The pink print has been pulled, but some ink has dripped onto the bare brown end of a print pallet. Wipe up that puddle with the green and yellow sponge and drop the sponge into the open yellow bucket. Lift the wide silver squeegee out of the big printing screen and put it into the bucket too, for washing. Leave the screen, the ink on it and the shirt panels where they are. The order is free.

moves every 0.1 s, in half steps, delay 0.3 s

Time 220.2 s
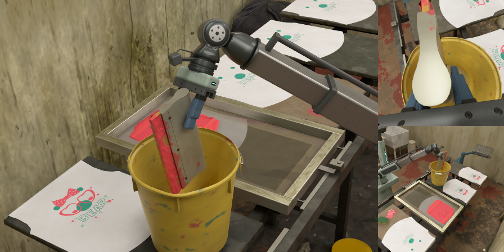C532 R484680535462581456424500565035e527644559

R502596501
R501590503
R502574501
R502560501
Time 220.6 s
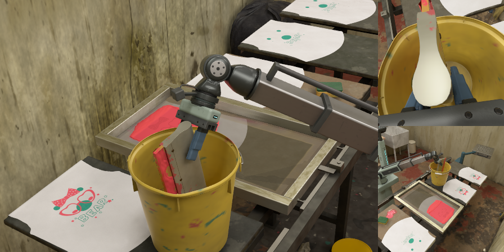C532 R484703534462581456424500566035e529665559

R500542500
R501530503
R500516500
R500510500500500500524
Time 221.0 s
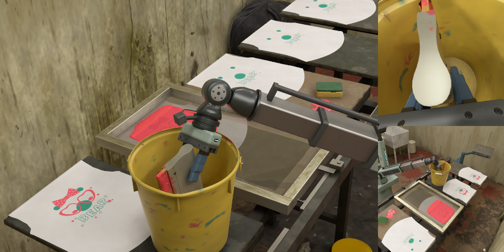C532 R484718535462581456424500566035e529680559

R500504500
hold
hold
hold
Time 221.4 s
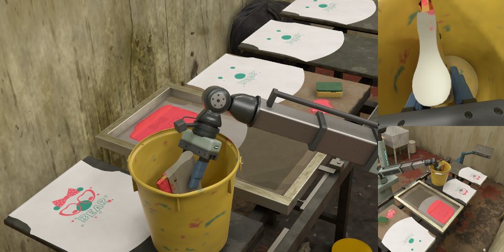C532 R484722535462581456424500566035e529685559

hold
hold
hold
hold
